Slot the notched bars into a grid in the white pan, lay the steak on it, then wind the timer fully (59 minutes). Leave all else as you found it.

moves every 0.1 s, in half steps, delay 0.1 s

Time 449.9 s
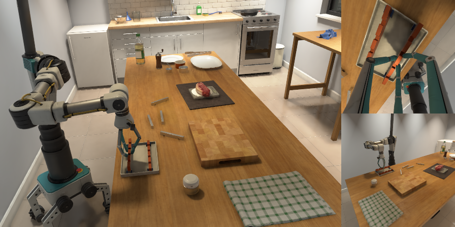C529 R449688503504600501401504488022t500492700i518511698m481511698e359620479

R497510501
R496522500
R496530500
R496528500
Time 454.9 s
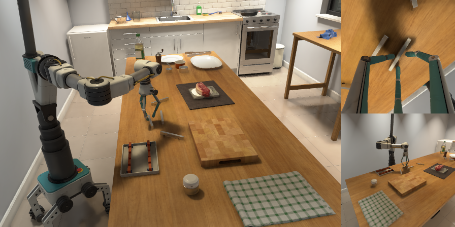C529 R464690589504600501403504474041t500482699i527516699m473516699e423613508

R500530500
hold
R497504501500500500500
hold
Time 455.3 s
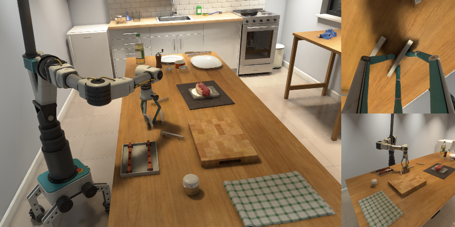C529 R465696589504600501403504474041t500482699i527516699m473516699e423613508

R497498501
hold
Rt500511500i494496500m506497500
hold
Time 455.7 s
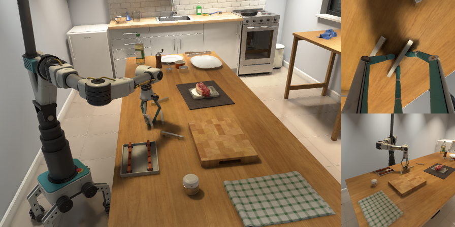C529 R465696589503600501403504474041t500482699i527516699m473516699e423613508

Rt500511499
Rt500507499
Rt500511497i497497500m503497500
Rt500514496i496496500m503495500
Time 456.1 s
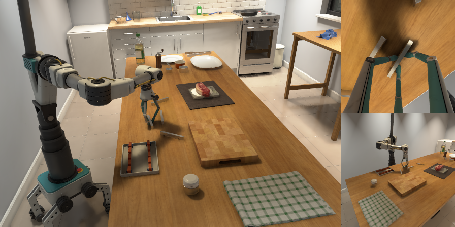C529 R465696589503600501403504475028t500492700i522514699m478514699e423613508

Rt500516495i495494500m504492500
Rt500516495i494491499m505489499
Rt500516494i494487498m506486498
Rt500516493i494484496m506484496
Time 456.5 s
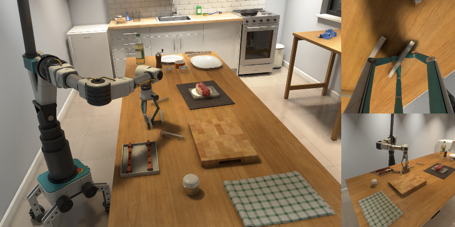C529 R465696589503600501403504474026t500496700i521516701m478515701e423613508

hold
hold
hold
R497472501499500502500
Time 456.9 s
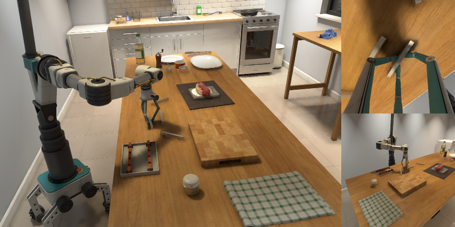C529 R465696589503600501403503475025t500494700i521513700m478513700e423613508

R496444499
R496408488499492504500
R494390467498480506500
R490404427499454504500
